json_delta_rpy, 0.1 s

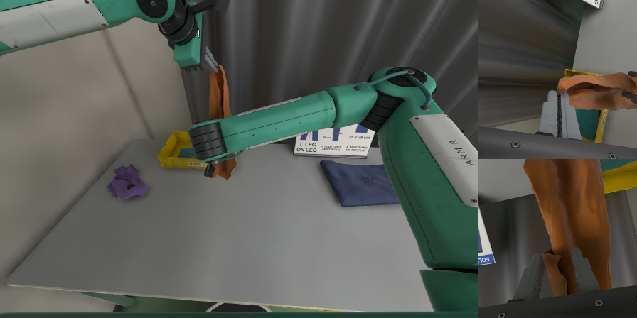R 592 39 326, 86 -12 -51, 13 99 -1, 35. L 623 70 524, 67 -32 -67, -70 4 -72, 2. Base. Head 0 42. Camera 139 1 630, 74 0 -67, 0 -100 0

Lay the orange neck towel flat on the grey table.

{"right": {"position": {"x": -0.3, "y": 0.0, "z": 0.0}, "rotation": {"roll": -0.1, "pitch": 0.2, "yaw": 0.0}, "grip": 0.24}, "left": {"grip": 0.00}}
